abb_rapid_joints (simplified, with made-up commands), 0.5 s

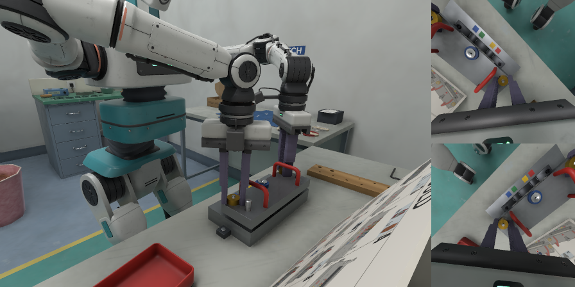R joints 104 31 -115 93 -78 73 120, 488 -151 76, 0 0 -100, 89 46 0, 27. L joints 98 12 -108 72 103 -77 -82, 530 54 76, 0 1 -100, -65 76 0, 27. Torso joints 315. Base. Camera 699 -528 344, -53 78 -32, 82 57 1
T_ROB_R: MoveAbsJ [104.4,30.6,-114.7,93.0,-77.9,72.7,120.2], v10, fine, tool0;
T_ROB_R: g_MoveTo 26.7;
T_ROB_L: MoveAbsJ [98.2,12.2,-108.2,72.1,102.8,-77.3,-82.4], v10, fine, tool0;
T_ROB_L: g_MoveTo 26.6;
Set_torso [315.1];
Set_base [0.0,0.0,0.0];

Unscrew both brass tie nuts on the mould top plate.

T_ROB_R: MoveAbsJ [103.2,31.2,-112.6,93.2,-79.3,74.1,81.7], v20, fine, tool0;
T_ROB_R: g_MoveTo 0.0;
T_ROB_L: MoveAbsJ [99.6,12.1,-110.2,72.2,105.0,-76.0,-43.7], v20, fine, tool0;
T_ROB_L: g_MoveTo 0.3;
